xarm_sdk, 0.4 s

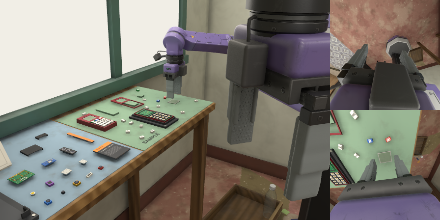R 265 -506 39, 0 0 -100, -72 -70 0, 51. L 462 362 275, 0 0 -100, 0 -100 0, 94. Base. Camera 640 590 432, -27 -89 -37, -96 29 1
right.set_servo_cartesian([265.0, -505.9, 39.2, -180.0, -0.2, -45.8])
right.set_gripper_position(462)
left.set_servo_cartesian([462.1, 361.8, 275.5, 180.0, 0.0, 0.0])
left.set_gripper_position(850)
base.move(0.0, 0.0, 0.0)

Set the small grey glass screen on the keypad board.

right.set_servo_cartesian([264.7, -507.3, 35.4, -180.2, -0.3, -45.8])
left.set_servo_cartesian([462.3, 362.0, 275.3, 180.0, 0.0, 0.0])
